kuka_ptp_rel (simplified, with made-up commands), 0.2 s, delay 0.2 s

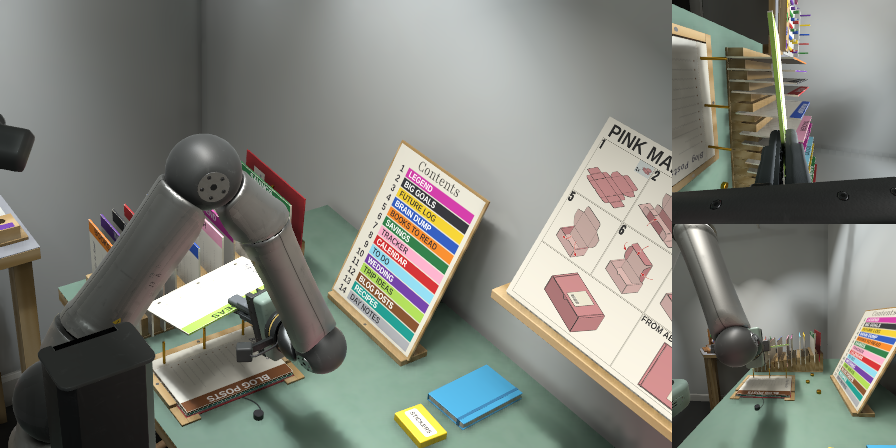R joints 93 29 -10 129 70 88 -76, 173 -360 185, 97 10 -24, 23 12 97, 2. Torso joints 494. Camera -1069 356 1282, 68 -49 -54, -56 -83 6

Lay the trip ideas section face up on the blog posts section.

PTP_REL {A1 0.94, A2 6.15, A3 0.69, A4 -0.77, A5 1.98, A6 -0.02, A7 -3.71}
GRIP(0.0)
